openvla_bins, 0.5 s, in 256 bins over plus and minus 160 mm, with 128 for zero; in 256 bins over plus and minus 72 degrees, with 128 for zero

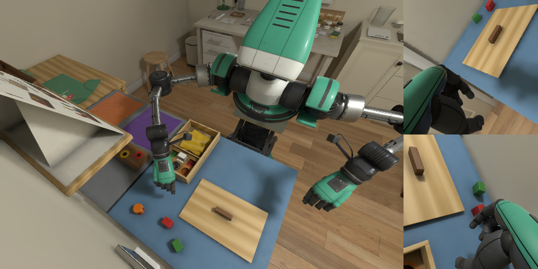R -114 191 712, 3 62 78, 17 77 -61, 34, tips 15 13 124, 15 80 125, 6 43 74, -10 40 66, -22 39 59. L 363 210 602, 2 64 77, 88 -37 29, 18, tips 15 -24 124, 15 -70 126, 7 -43 74, -10 -40 66, -22 -39 59. Base. Camera 1534, -3 -64 -77

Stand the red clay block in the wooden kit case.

118 191 74 129 164 173 90 128 128 128 128 128 128 128 128 128 128 128 128 128 128 128 128 128 128 128 128 128 48 128 128 128 128 128 128 128 128 128 128 128 128 128 128 128 128 128 128
